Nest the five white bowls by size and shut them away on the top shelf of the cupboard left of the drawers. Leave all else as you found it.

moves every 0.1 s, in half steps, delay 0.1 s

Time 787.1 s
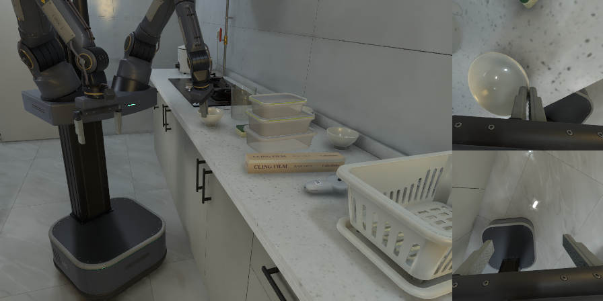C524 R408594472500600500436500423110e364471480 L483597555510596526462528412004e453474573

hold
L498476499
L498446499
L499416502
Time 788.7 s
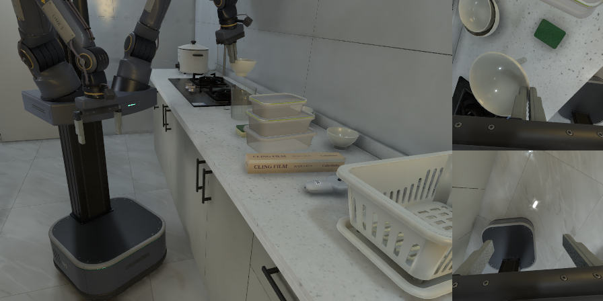C524 R408594472500600500436500423110e364471480 L512542564519596520433528431003e443462601

L605496534501532496500
L601516531501530498500
L599534531501530498500
L592550529501530496500
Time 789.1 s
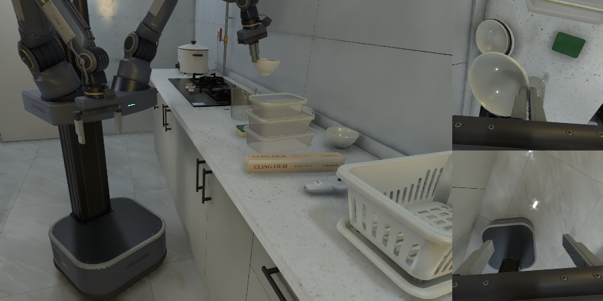C524 R408594472500600500436500423110e364471480 L534543571524596515419528448003e452467599

L584560526501528496500
L581566523501526496500
L579570523501526498500
L577570522501526498500
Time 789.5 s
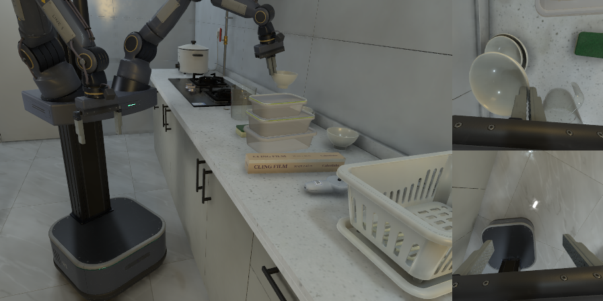C524 R408594472500600500436500423110e364471480 L553557577527596510411529466003e465477598

L576570524499526498500
L565558519499522496500
L546544513501516496500
L524522505501508498500
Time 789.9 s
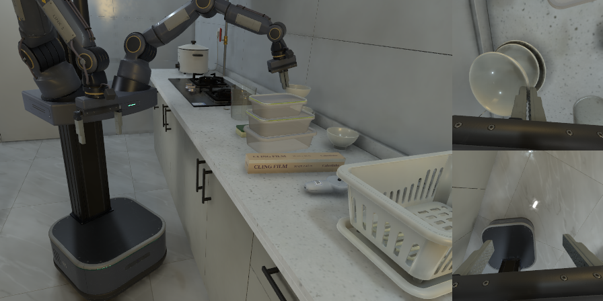C524 R408594472500600500436500423110e364471480 L569571582529595505406530482003e477491599

hold
hold
L496496499
hold
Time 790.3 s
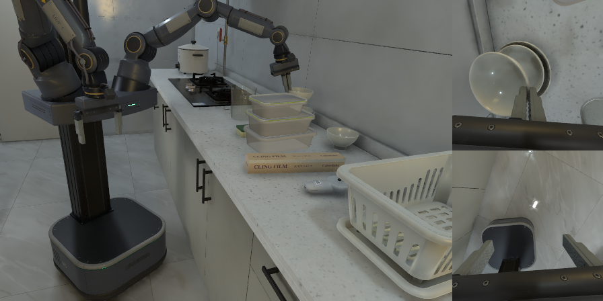C524 R408594472500600500436500423110e364470480 L571573582530595505406530484003e480495599

hold
hold
L497496497
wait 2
L498496501501500498500
hold
